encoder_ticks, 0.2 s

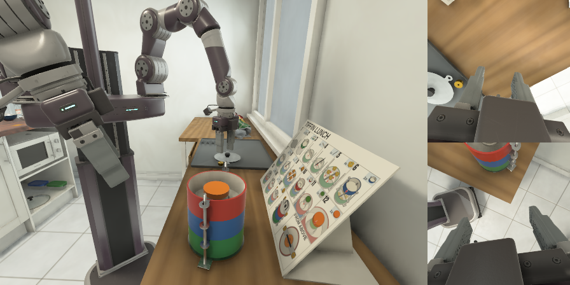R joints -5 36 20 76 29 48 -100, 536 -71 1119, 3 36 -93, 100 -9 0, 94. L joints 27 14 55 90 2 21 -25, 358 338 1013, 1 -1 -100, 7 -100 1, 45. Torso joints 875. Base. Camera 872 -117 1250, -75 59 -30, 61 79 1
1996,2461,2278,2911,2376,2592,912,94,2357,2210,2670,3071,2072,2284,1762,45,875,0,0,2048

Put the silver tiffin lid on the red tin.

1996,2461,2278,2911,2376,2591,913,94,2456,2220,2689,3081,2054,2251,1714,45,875,0,0,2048
